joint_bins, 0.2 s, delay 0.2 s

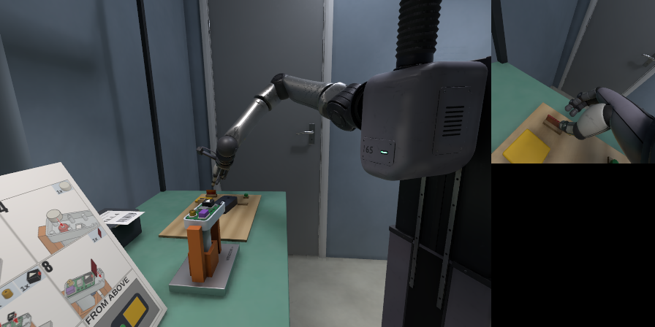R joints 146 64 -2 107 58 68 -13, 420 -488 68, 39 -17 -91, -40 -92 -1, 17, tips 12 25 105, 20 54 105, 5 55 105, -8 34 55. Torso joints 808. Base. Camera 499 407 329, -22 -95 -21, -97 23 -4

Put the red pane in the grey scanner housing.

106 123 140 118 129 123 132 56 128 128 128 128 128 128 128 128 128 128 128 128 128 128 128 128
